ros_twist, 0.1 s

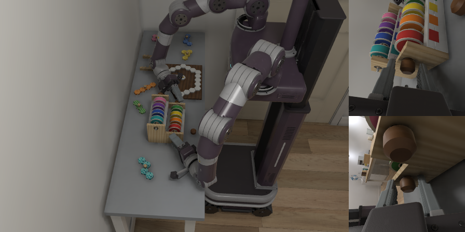R 366 56 55, -47 81 -35, 58 -1 -82, 37. L 366 274 55, 58 -81 -11, -19 0 -98, 39. Base. Camera 310 1069 1106, 5 -66 -75, -100 -7 0

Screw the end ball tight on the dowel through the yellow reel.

right_twist: {linear: {x: 0.001, y: -0.005, z: -0.003}, angular: {x: 0.00, y: 0.00, z: 0.00}}
right_gripper: {position: 0.038}
left_twist: {linear: {x: 0.000, y: 0.000, z: 0.000}, angular: {x: 0.00, y: 0.00, z: 0.00}}
left_gripper: {position: 0.039}
cmd_vel: {linear: {x: 0.000, y: 0.000}, angular: {z: 0.00}}
